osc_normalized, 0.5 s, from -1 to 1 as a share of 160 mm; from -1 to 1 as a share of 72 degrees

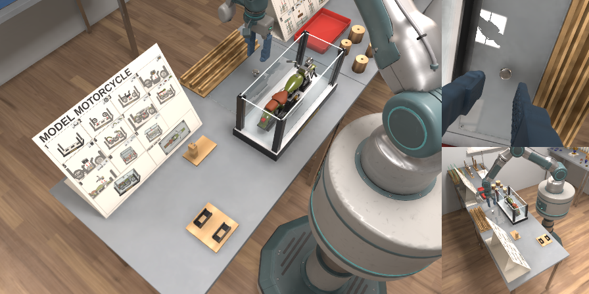R 592 -249 867, -1 0 -100, 100 0 -1, 41. Base. Camera 71 545 1706, 36 -42 -83, -78 -63 -2

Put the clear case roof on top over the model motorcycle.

[-0.003, 0.003, -0.221, 0.003, 0.006, 0.000, 0.09, 0.000, 0.000, 0.000]
